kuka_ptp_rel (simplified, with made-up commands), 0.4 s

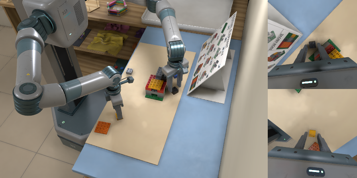R joints 97 55 -112 119 -95 74 23, 514 -298 49, 0 0 -100, 67 -75 0, 46. L joints 87 3 -98 61 91 -82 26, 708 -39 46, 0 0 -100, -53 -85 0, 46. Torso joints 648. Camera 1011 -942 1142, -34 56 -76, 90 43 -8

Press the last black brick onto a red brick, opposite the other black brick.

L: PTP_REL {A1 -0.78, A2 -0.03, A3 -0.10, A4 -0.15, A5 -0.60, A6 0.47, A7 0.23}
